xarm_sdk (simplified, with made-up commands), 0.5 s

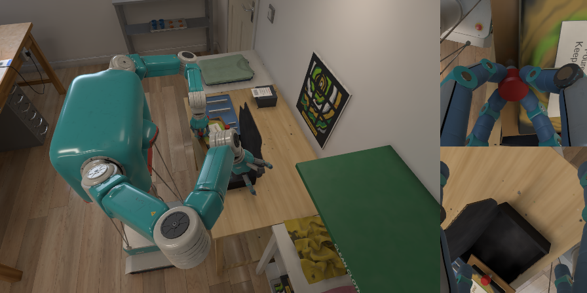R 473 -223 325, 43 4 -90, -90 9 -42, 126, tips 0 -73 123, 72 0 123, 0 72 123, -72 0 123. L 333 126 156, 0 -1 -100, 51 86 -1, 18, tips 0 16 122, 17 0 123, 0 -16 123, -15 0 122. Base. Camera 296 -665 1058, 10 61 -78, 99 -16 0
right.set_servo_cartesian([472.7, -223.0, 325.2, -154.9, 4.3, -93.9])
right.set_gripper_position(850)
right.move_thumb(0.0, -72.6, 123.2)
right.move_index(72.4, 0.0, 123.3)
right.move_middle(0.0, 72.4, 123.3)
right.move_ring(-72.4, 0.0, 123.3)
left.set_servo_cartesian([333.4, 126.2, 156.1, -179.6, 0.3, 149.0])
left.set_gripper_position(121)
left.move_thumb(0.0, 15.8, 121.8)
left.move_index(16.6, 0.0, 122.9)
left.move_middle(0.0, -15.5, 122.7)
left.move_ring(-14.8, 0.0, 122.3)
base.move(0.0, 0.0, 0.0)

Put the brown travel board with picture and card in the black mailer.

right.set_servo_cartesian([472.4, -222.9, 325.2, -154.9, 4.4, -93.9])
left.set_servo_cartesian([363.9, 29.0, 135.9, -179.9, 0.8, 138.8])
left.set_gripper_position(24)
left.move_thumb(0.0, -15.0, 96.0)
left.move_index(-26.4, -2.0, 85.8)
left.move_middle(1.0, 27.5, 81.7)
left.move_ring(27.2, -2.0, 77.3)
